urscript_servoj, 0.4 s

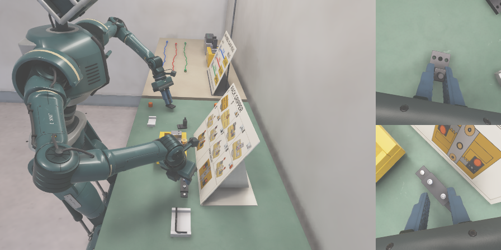R joints 58 66 -77 106 -96 55 -23, 454 -253 51, 21 37 -90, 86 -51 -1, 30. L joints 89 89 -120 122 -107 38 -2, 372 336 46, 35 -27 -90, -62 -78 -1, 15. Torso joints 422. Base. Camera 435 -957 705, 3 85 -53, 100 -1 5
servoj([1.0162, 1.1547, -1.3376, 1.8498, -1.6733, 0.9577, -0.4061]) # right
rq_move(186) # right
servoj([1.5558, 1.5523, -2.0873, 2.1290, -1.8673, 0.6661, -0.0346]) # left
rq_move(220) # left
set_torso([0.422])
set_base([0.000, 0.000, 0.0000])

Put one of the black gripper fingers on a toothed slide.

servoj([1.5820, 1.3713, -1.9753, 2.3292, -2.1150, 0.9107, 0.6144]) # left
rq_move(255) # left
